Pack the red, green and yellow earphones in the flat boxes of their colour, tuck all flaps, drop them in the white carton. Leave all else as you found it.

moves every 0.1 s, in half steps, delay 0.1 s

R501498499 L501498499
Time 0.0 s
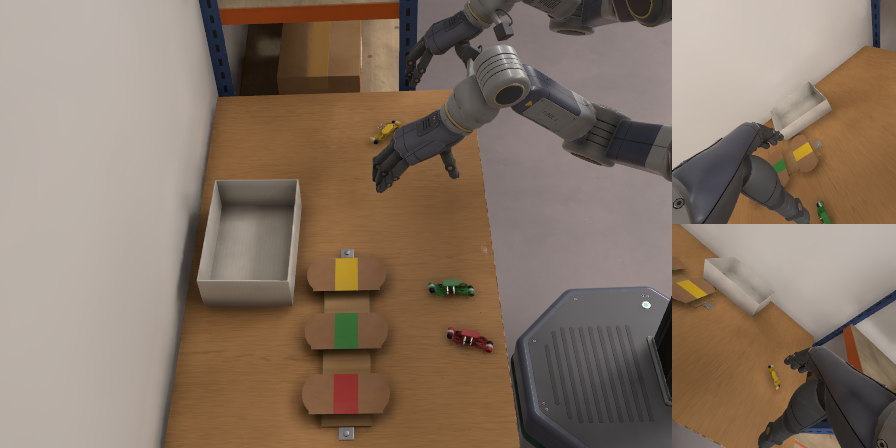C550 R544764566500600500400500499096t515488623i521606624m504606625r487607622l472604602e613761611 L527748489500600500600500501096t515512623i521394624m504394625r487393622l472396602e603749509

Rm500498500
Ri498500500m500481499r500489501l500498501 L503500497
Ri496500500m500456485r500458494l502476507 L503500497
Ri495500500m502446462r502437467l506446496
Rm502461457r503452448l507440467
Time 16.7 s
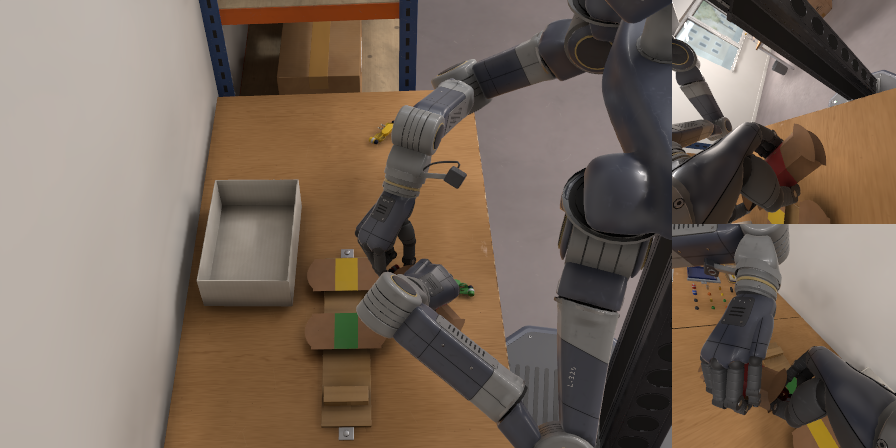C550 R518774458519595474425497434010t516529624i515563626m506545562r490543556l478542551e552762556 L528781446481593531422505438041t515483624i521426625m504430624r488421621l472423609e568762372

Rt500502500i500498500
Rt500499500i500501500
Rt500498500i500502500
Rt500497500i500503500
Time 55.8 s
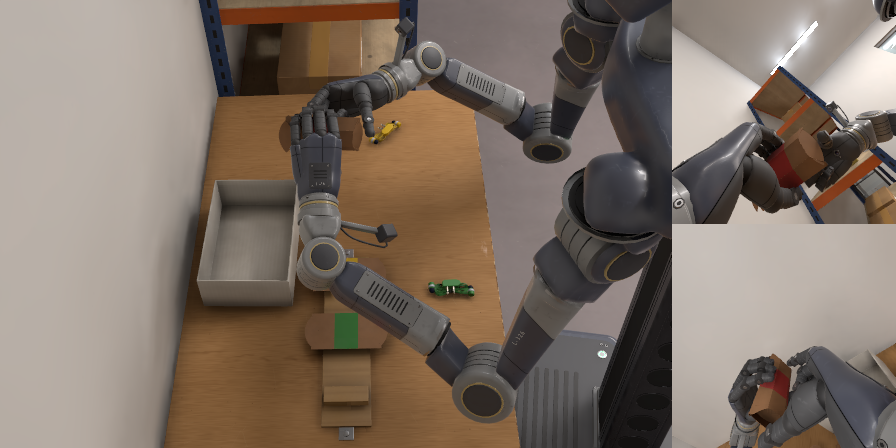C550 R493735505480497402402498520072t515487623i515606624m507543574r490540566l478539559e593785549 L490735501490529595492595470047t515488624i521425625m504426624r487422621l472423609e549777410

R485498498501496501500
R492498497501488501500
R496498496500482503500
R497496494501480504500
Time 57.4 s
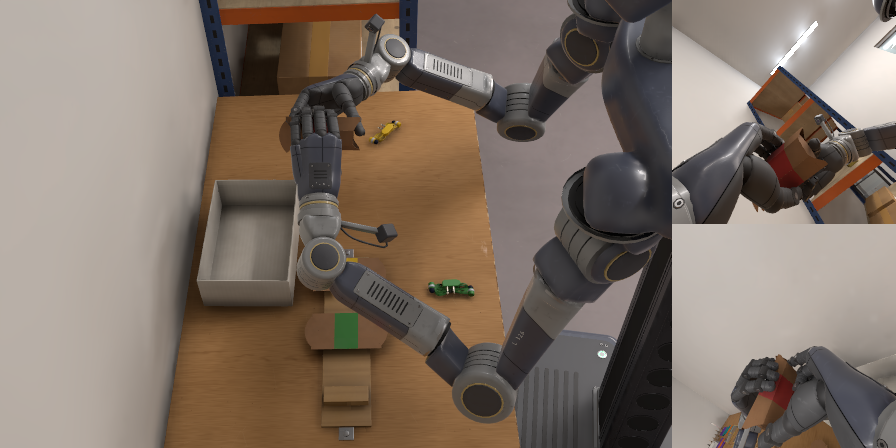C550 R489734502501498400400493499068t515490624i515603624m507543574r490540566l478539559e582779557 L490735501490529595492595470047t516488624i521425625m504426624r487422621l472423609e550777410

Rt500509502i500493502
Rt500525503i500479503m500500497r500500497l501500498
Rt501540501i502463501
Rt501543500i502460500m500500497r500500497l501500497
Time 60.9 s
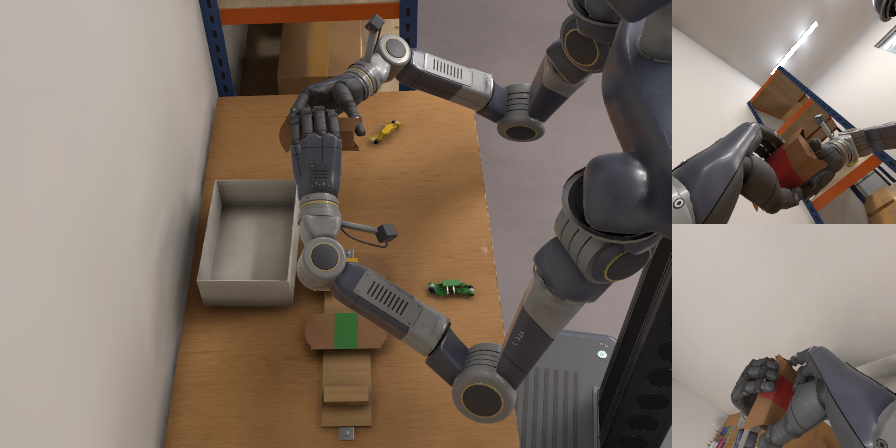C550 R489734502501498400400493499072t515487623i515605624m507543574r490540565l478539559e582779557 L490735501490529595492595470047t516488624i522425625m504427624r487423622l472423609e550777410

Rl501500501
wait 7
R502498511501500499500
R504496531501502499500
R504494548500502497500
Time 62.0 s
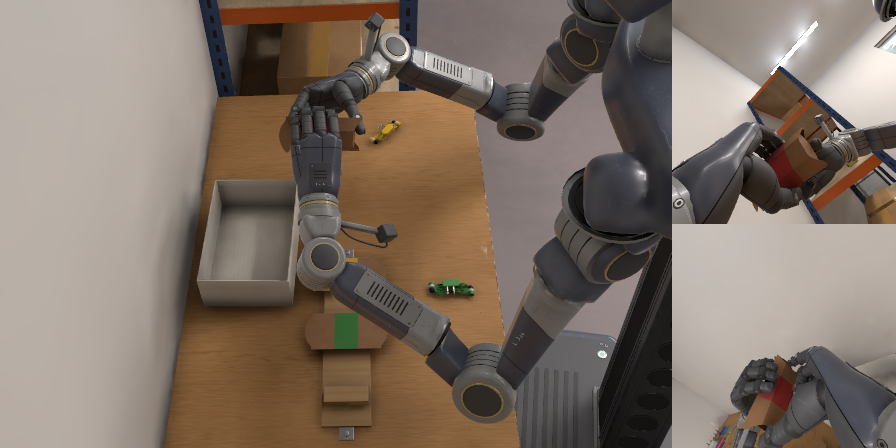C550 R490734504501498400400494499072t515487623i515605624m507543574r490540566l479539560e582779558 L490735501490529595492595470047t516488624i522425625m504427624r487423622l472423609e550777410

R505494553500502497500
R505494541
R504496519
hold
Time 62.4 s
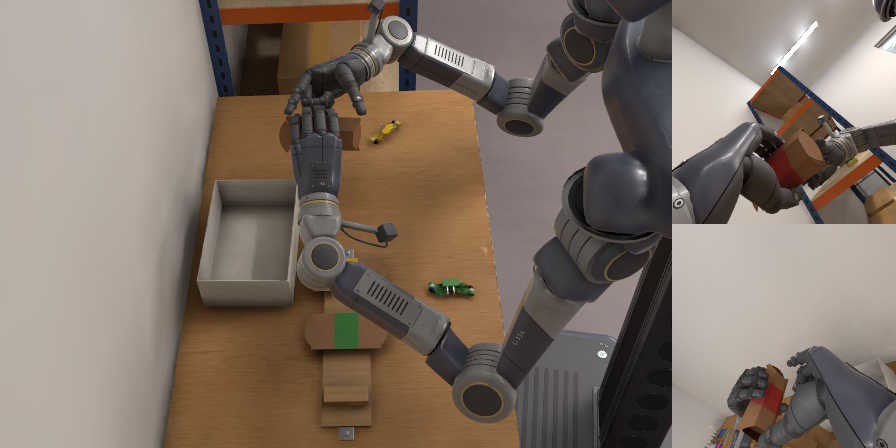C550 R490733514500498400400495501072t515487623i515605624m507543574r490540566l479539560e583778560 L490735501490529595492595470047t516488624i522425625m504427624r487423622l472423609e550777410

hold
hold
hold
hold
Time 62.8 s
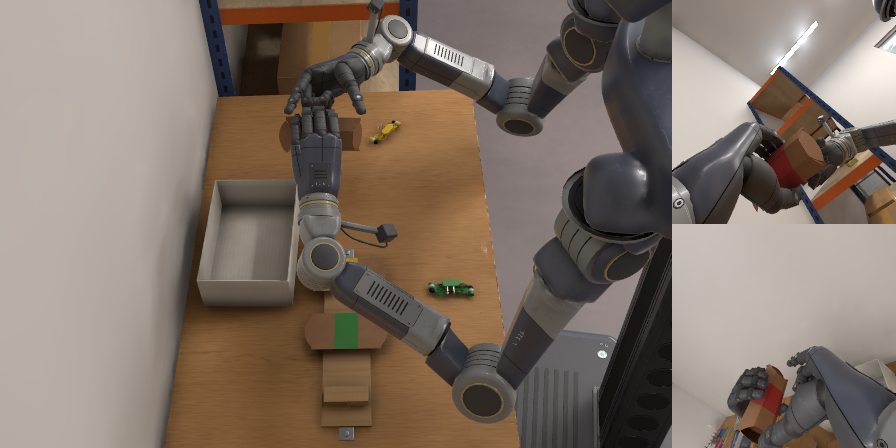C550 R490733514500498400400495500072t515487623i515605624m507543574r490540566l479539560e583778560 L490735501490529595492595470047t516488624i522425625m504427624r487423622l472423609e550777410

hold
Lt500480498i499510499m500502499r501503500
hold
hold
hold
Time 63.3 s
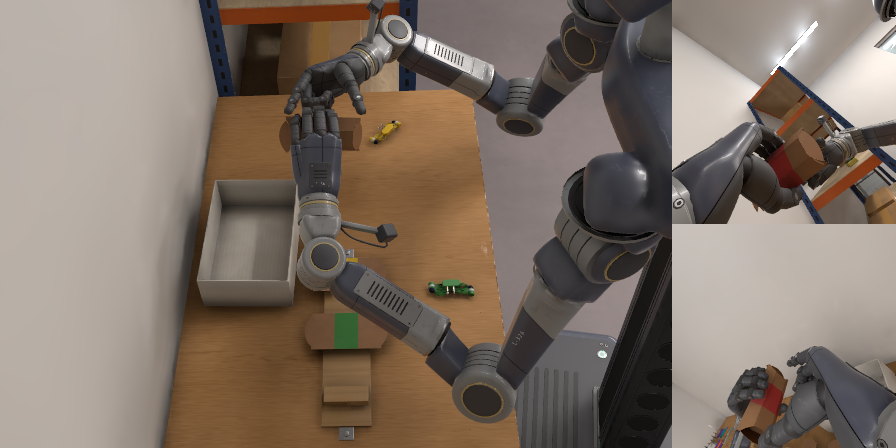C550 R490733514500498400400495500072t515487623i515605624m507543574r490540566l479539560e583778560 L490735501490529595492595470048t516488624i521425625m504427624r488423622l472423609e550777410

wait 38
Lr499503499
hold
R503500500 L503500500499500501500
R508506509511500500500e504494516 L511514503489500500500
R516516518524502500500e507490526 L521532508475500499500
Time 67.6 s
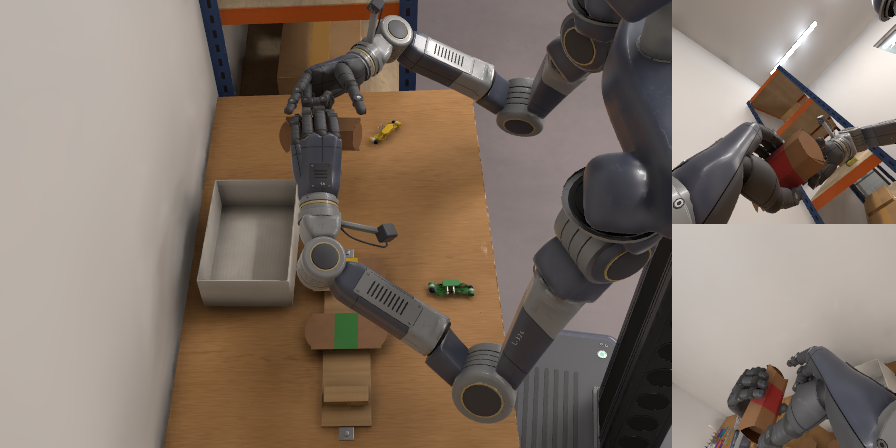C550 R490734514500499400400495500072t515487623i515605624m507543574r490540566l479539560e583778560 L490735501490530595491595469048t516488624i521425625m504427624r487423621l472423609e549777410

R530528529540502499500 L533556515456498500500
R540538537552500498500 L543576523439498499500
R542542543561500498500 L549588526434498499500
R542544543561500498500 L549592526432498497500e462464467
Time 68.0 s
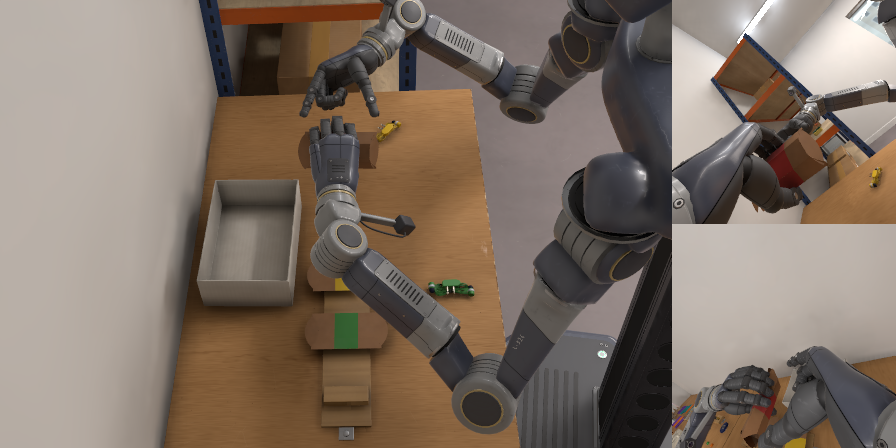C550 R497742521499531405400496500072t515487623i515605624m507543574r490540566l479539560e585776566 L498750505489562578493577437048t516488624i521425625m504427624r487423621l472423609e549776405

R544546541561502498500 L549592526432498497500
R542546540561502498500 L546592526431498499500
R542544540561500498500e520480533 L547592527432498500500
R542546537561500498500e520480531 L548594529432498500500
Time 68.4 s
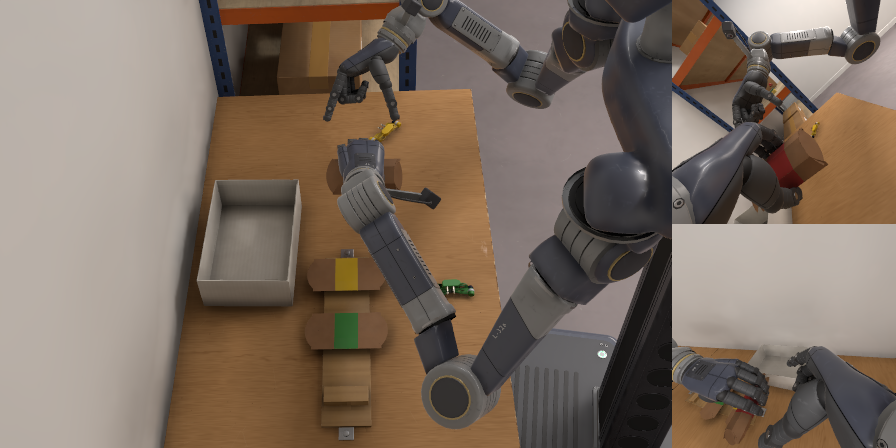C550 R505754531498570429400497500072t515487623i515605624m507543574r490540566l479539560e590772573 L508772510490593537494536407048t516488624i521425625m504427624r487423621l472423609e539767401

R542548537561500498500 L546598529436496499500
R542548537561500498500 L540602526442496499500
R543548534561500498500 L526590514462498500500
R541548533561500498500 L513574505e504508519
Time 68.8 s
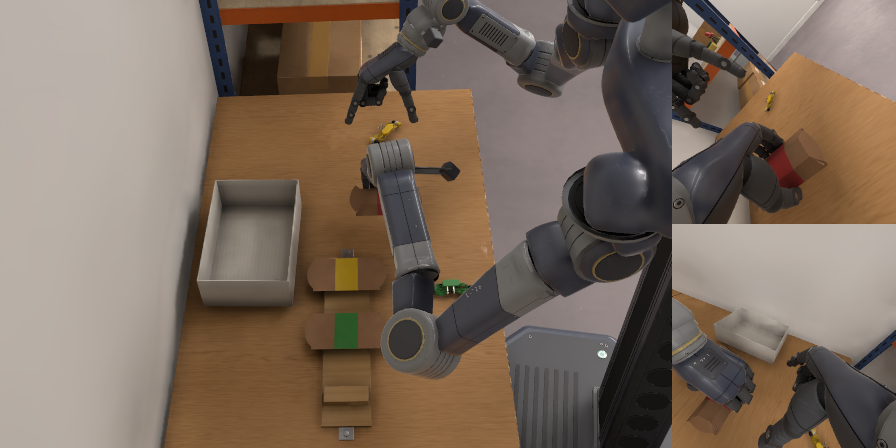C550 R514765542499595467400499500072t515487623i515605624m507543574r490540566l479539560e595770578 L517795514490599492496491400048t516488624i521425625m504427624r487423621l472423609e525759415

R533540524550502498500 L504548499e510512499
R523526516534502499500 L502524496500500500500
R514514509518500499500
hold
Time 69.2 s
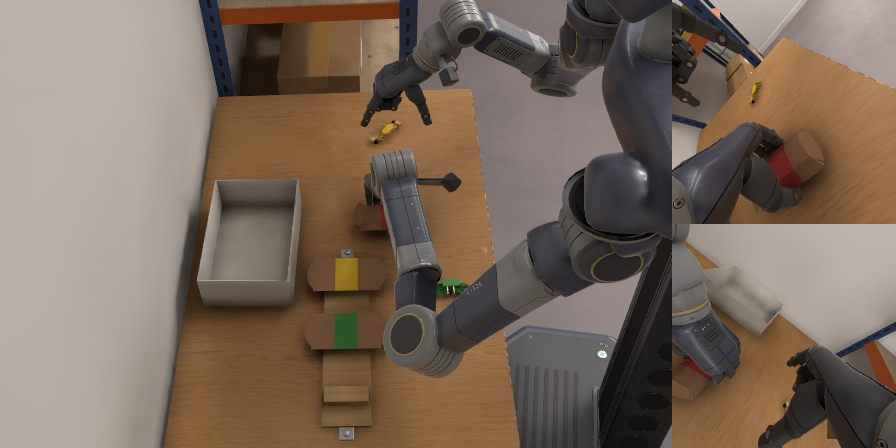C550 R521773548499600499400499500072t515487623i515605624m507543574r490540566l479539560e601771577 L517804514490599488497488401048t516488624i521425625m504427624r487423621l472423609e526760418

hold
hold
L501500499
hold
hold
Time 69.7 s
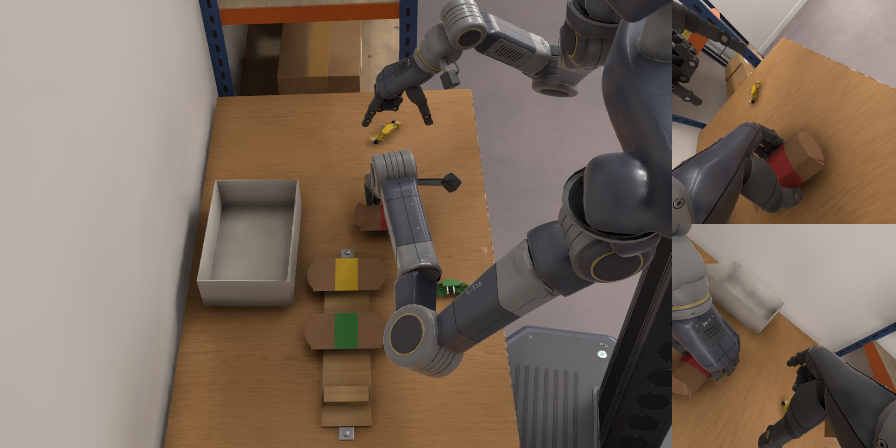C550 R521774549500600500400500500072t515487623i515605624m507543574r490540566l479539560e601771577 L517804514490599489497488401048t516488624i521425625m504427624r487423621l472423609e526760418

R500500497 L501498499
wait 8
Lt499480498m501501500r501503500
hold
Lt499483498i499509499m500501500l501502500
Lt499493500i500504500r500501500l500501500
Lt500501500i500499500m499500500r499500500l500499500
Lt500502500i500498500m500498500r499498500l500498500
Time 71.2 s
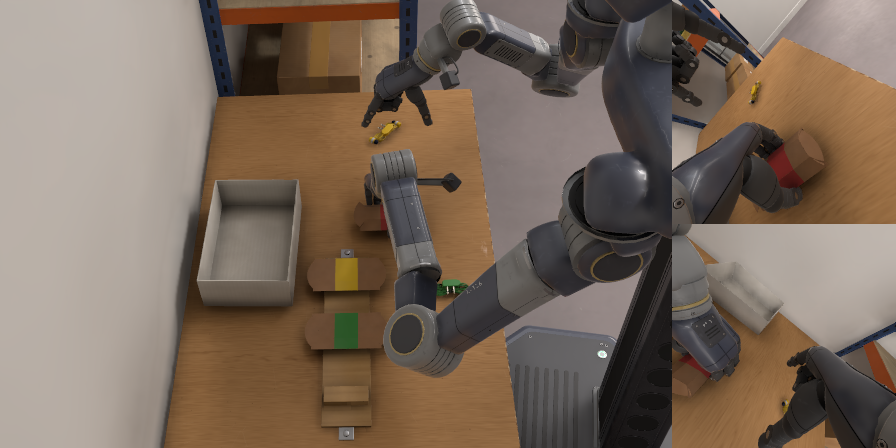C550 R521774548500600500400500500072t515487623i515605624m507543574r490540566l479539560e601771577 L517804514490599488497488401049t515489625i521425625m504426624r488423622l472423609e526760418

Lt500502500i500497500m500496500r500496500l500497500
Lt500503500i500496500m500495500r500495500l500496500
Lt500508499i500488500m500488500r500489500l500486499
Lt500513500i500483500m500482501r500484500l500482497
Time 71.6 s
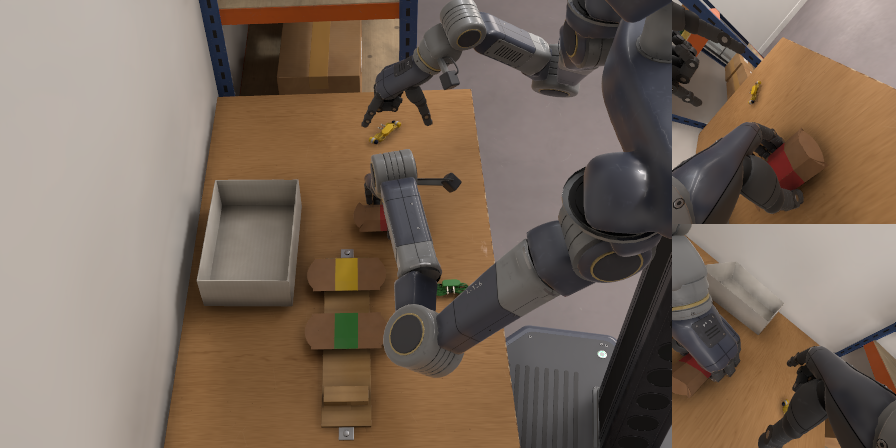C550 R521774548500600500400500500072t515487623i515605624m507543574r490540566l479539560e601771577 L517804514490599489497488401056t515492625i521421625m504422624r487419622l472420609e526760418

Lt500509500i500485500m500485501
Li500489499
Li500494499
Lm500499500
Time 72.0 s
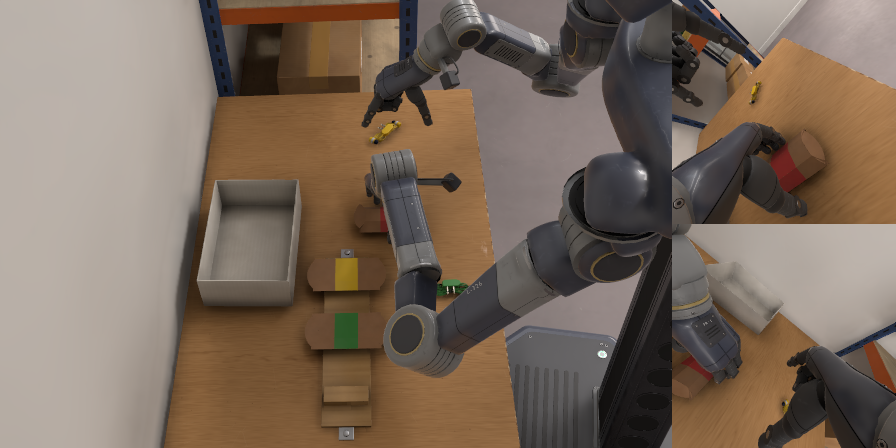C550 R521774548500600500400500500072t515487623i515605624m507543574r490540566l479539560e601771577 L517804514490599489497488401085t515503625i521403625m504405625r487404622l472403606e526760418

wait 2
Li500501500
L501498499
Li500502500
hold
L501494499i500502501
L501476499
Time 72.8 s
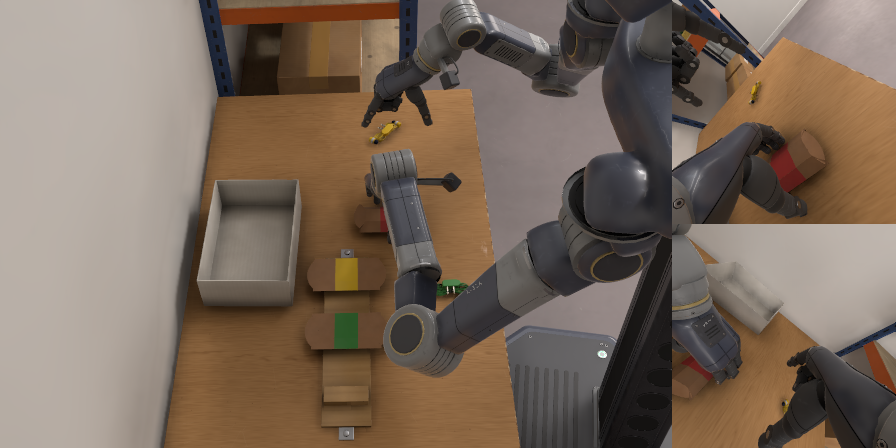C550 R521774548500600500400500500072t515487623i515605624m507543574r490540566l479539560e601771577 L517804514490599488497488401085t515503625i521402625m504404625r487404622l472402606e526760418

R502500496 L500454497i500501500
R500512470e493502495 L499440487503498500500
R495526439 L497438470504496499500
R493534422 L493450439506494495500
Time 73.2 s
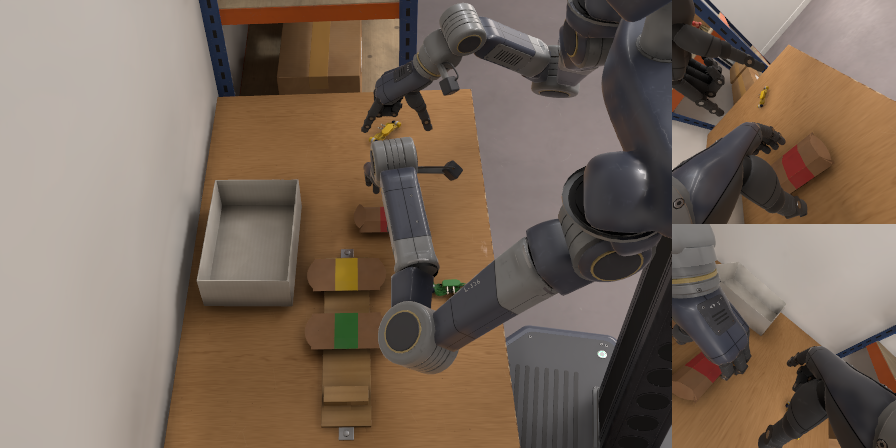C550 R520776544500600500400500500072t515487623i515605624m507543574r490540566l479539560e601771577 L517794512490599490497489401085t515503625i521404625m504404625r487404622l472402606e524758417

R493536419 L488466410509490492500
R493536419500500500500 L486478393510488490500e553520404
R493536419 L486480390512486492500e565518405
R495536421 L489484409509488492500
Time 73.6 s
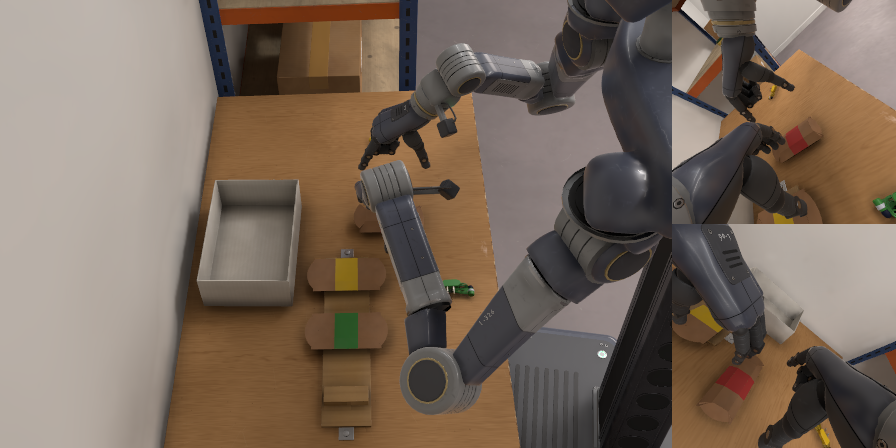C550 R518784527500600500400500500072t515487623i515605624m507543574r490540566l479539560e596776570 L514786493496600496505497400085t515503625i521404625m504404625r487404622l472402606e531760402

R495534423e466510475 L494490435506492495500
R496524449 L497496465
hold
L500498500499500499500
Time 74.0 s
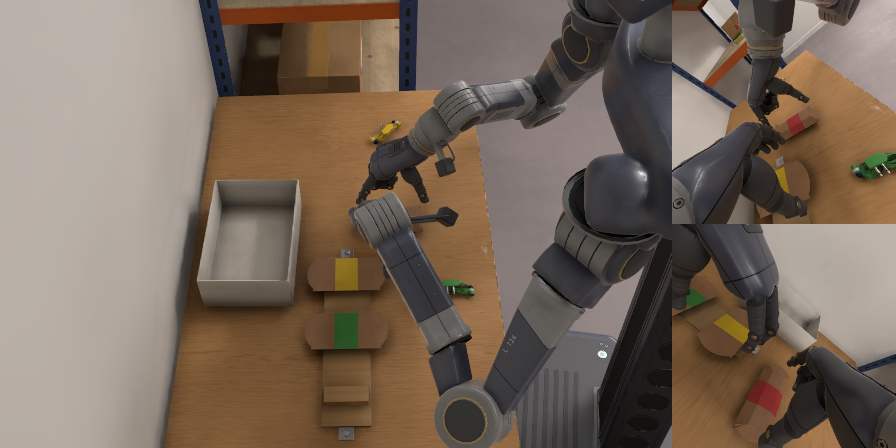C550 R517790514500600500400500500072t515487623i515605624m507543574r490540566l479539560e590778565 L513785481499600501510501400085t515503625i521404625m504404625r487404622l472402606e542763390

L501498501
hold
hold
hold
R501498501 L500502500
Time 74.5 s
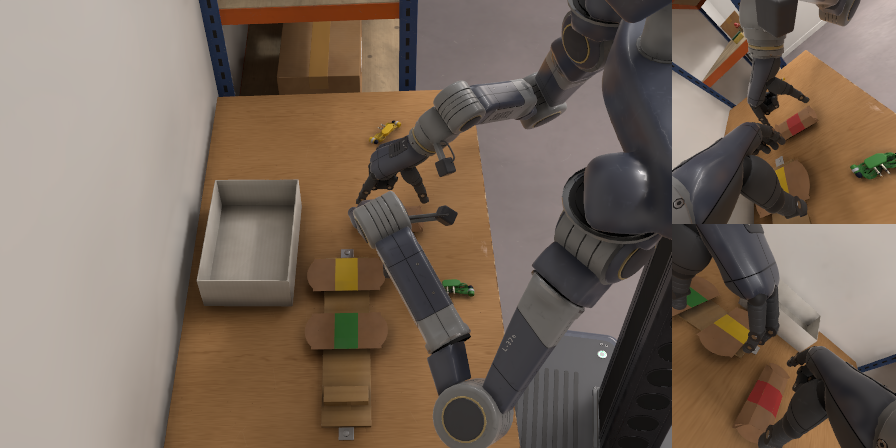C550 R517790514500600500400500500072t515487623i515605624m507543574r490540566l479539560e590778565 L513784481500600500510500401085t515503625i521404625m504404625r487404622l472402606e542763390

hold
L503500500
hold
hold
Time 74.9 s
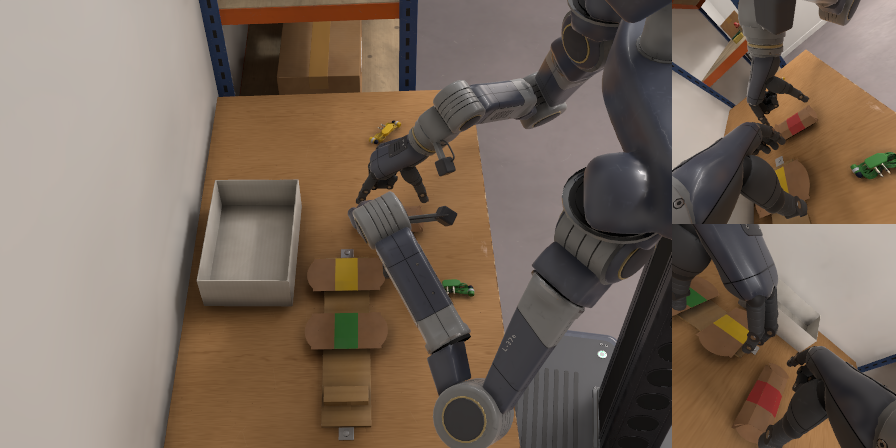C550 R517790514500600500400500500072t515487623i515605624m507543574r490540566l479539560e590778565 L513785481500600500510500400085t515503625i521404625m504404625r487404622l472402606e542763390

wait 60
R501518501500502500500
R501536504
R501538504500502500500
R501532501
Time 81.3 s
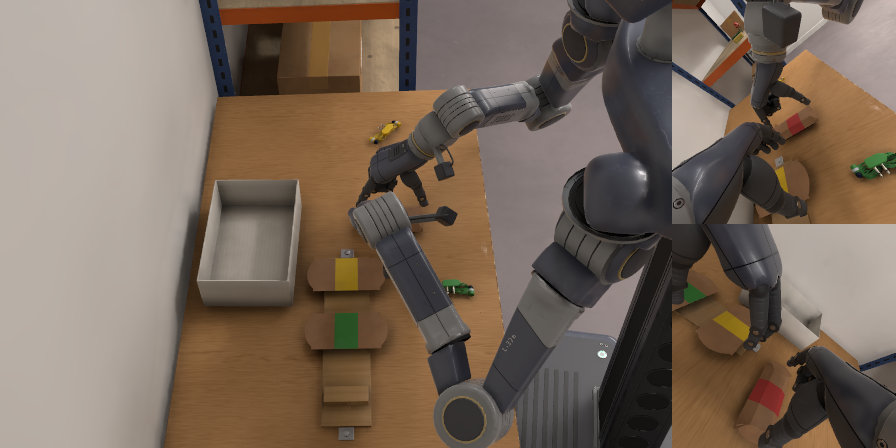C550 R517794515500600500400500501072t515487623i515605624m507543574r490540566l479539560e593779564 L513785481500600500510500401085t515503625i521404625m504404625r487404622l472402606e542763390

R501528499
R501526499
R501524501
R501524501
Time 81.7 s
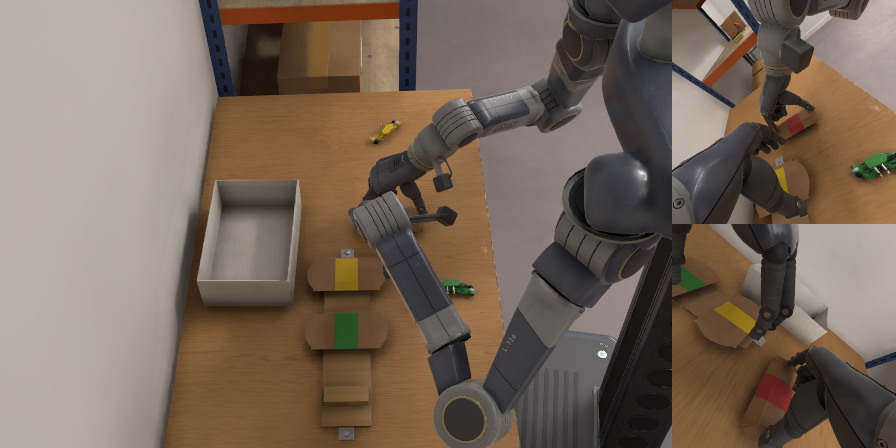C550 R517801515500600500400500502072t515487623i515605624m507543574r490540566l479539560e597779564 L513785481500600500510500401085t515503625i521404625m504404625r487404622l472402606e542763390

R503514500
hold
hold
hold
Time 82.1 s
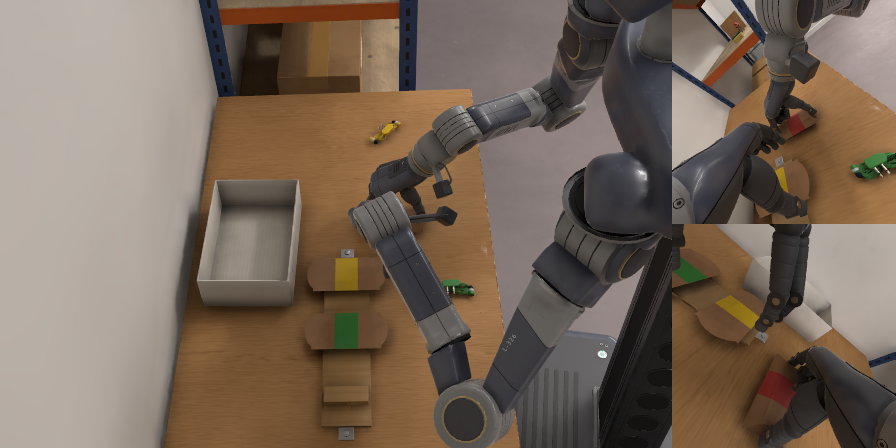C550 R517804515500600500400500502072t515487623i515605624m507543574r490540566l479539560e599779564 L513785481500600500510500401085t515503625i521404625m504404625r487404622l472402606e542763390

hold
hold
hold
hold
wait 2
